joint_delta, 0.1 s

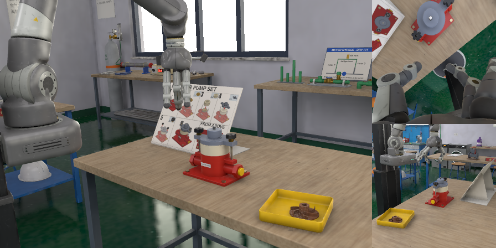R joints -36 15 -45 115 -5 64 93, 514 -30 270, 0 0 -100, -58 -81 0, 59, tips 0 -43 175, 30 125 157, 0 40 178, -30 124 157. Torso joints 789. Base. Camera -169 -1080 484, 54 81 -23, 82 -57 -5

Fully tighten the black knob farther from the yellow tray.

done
